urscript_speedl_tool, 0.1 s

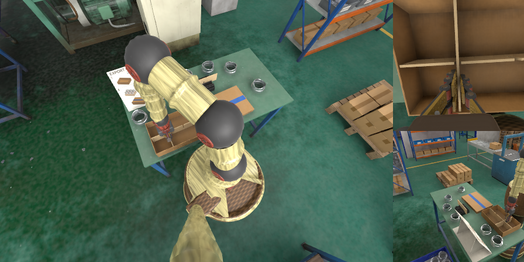R -178 956 358, 0 100 1, 91 -1 42, 6. Base. Camera 1020, 0 92 39, 100 0 0

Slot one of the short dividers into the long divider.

speedl(in_tool([0.000, 0.000, 0.000, 0.00, 0.00, 0.00]), a=5)
rq_move(213)
set_base([0.000, 0.000, 0.00])
